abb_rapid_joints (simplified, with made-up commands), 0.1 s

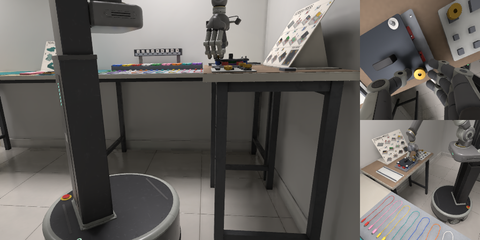R joints -12 35 -27 116 17 40 113, 529 -94 915, 0 0 -100, -92 -38 0, 39, tips 0 -32 176, 30 28 177, 0 30 178, -30 28 178. Torso joints 815. Base. Camera -254 -997 909, 51 82 -26, 85 -53 -2
MoveAbsJ [-11.8,35.5,-27.2,116.4,17.2,40.1,112.8], v10, fine, tool0;
g_MoveTo 38.6;
Set_thumb [0.0,-32.0,175.5];
Set_index [30.3,28.1,177.3];
Set_middle [0.0,29.9,178.1];
Set_ring [-30.3,28.2,177.6];
Set_torso [815.2];
Set_base [0.0,0.0,0.0];

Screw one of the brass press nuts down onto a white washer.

MoveAbsJ [-4.8,33.7,-18.9,116.2,9.1,38.2,92.9], v400, fine, tool0;
g_MoveTo 38.4;
Set_thumb [0.0,-32.2,175.4];
Set_index [30.3,29.2,177.7];
Set_middle [0.0,30.3,178.2];
Set_ring [-30.3,29.4,177.9];
Set_base [0.2,0.0,0.0];
